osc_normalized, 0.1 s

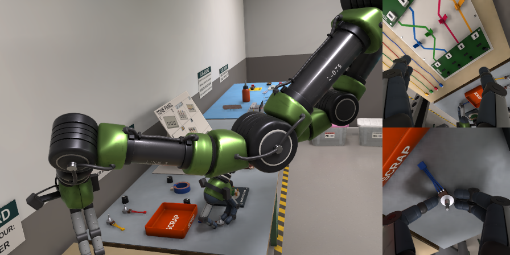R 476 261 1, 0 0 -100, -30 -95 0, 27, tips 0 -22 129, 12 21 131, -12 21 131. L 526 682 188, 3 1 -100, 89 -45 2, 126, tips 0 75 145, 12 -74 147, -12 -74 147. Base. Camera -10 1039 572, 56 -78 -28, -82 -56 -9

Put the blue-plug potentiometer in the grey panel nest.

[0.000, 0.000, 0.000, 0.000, 0.000, 0.000, 0.56, 0.000, 0.000, 0.000, 0.000, 0.000, 0.000, 0.000, 0.000, 0.000, 0.002, 0.000, -0.001, 0.000, 0.000, 0.000, -1.00, 0.000, 0.000, 0.000, 0.000, 0.000, 0.000, 0.000, 0.000, 0.000, 0.000, 0.000, 0.000]
